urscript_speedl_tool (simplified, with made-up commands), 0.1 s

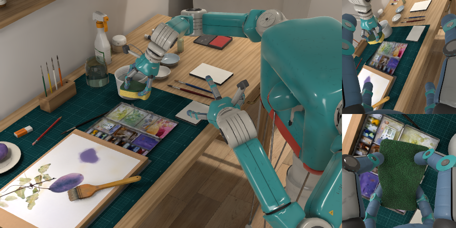R -133 930 1466, -48 88 5, 72 36 60, 58, tips 0 -35 123, 36 0 123, 0 36 123, -34 0 123. L 108 778 1130, -15 32 94, 95 -22 23, 126, tips 0 73 123, 73 0 123, 0 -73 123, -73 0 123. Camera 1812, -1 58 81, 100 2 0

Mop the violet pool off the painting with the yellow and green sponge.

right: speedl(in_tool([-0.041, -0.159, 0.092, 0.17, -0.29, -0.60]), a=5)
right: rq_move(169)
right: set_thumb([0.000, 0.000, 0.000])
right: set_index([0.000, 0.000, 0.000])
right: set_middle([0.000, 0.000, 0.000])
right: set_ring([0.000, 0.000, 0.000])
left: speedl(in_tool([0.000, 0.000, 0.000, 0.00, 0.00, 0.00]), a=5)
left: rq_move(0)
left: set_thumb([0.000, 0.000, 0.000])
left: set_index([0.000, 0.000, 0.000])
left: set_middle([0.000, 0.000, 0.000])
left: set_ring([0.000, 0.000, 0.000])
